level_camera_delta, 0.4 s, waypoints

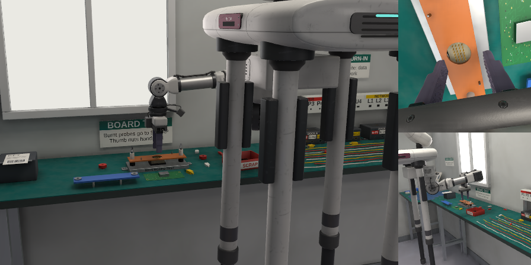R -151 441 1590, -3 100 0, 29 1 -96, 50. Base. Camera 520, 0 23 97, 100 -1 0

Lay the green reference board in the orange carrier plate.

R524476421501500498495 B500500500
